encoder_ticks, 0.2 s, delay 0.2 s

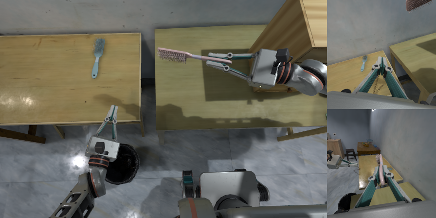R joints 94 17 -66 105 -132 42 -2, 594 185 1120, 33 92 -18, 92 -28 27, 10. L joints 35 128 -70 136 -67 -49 -18, 489 526 957, 97 -15 -21, -23 -89 -40, 0. Torso joints 179. Camera 294 346 1649, 27 -1 -96, -3 -100 0
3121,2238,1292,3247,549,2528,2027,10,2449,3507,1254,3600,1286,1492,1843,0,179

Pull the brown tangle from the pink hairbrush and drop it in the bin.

3039,2185,1347,3224,558,2587,2234,0,2418,3503,1129,3582,1305,1539,1934,0,178
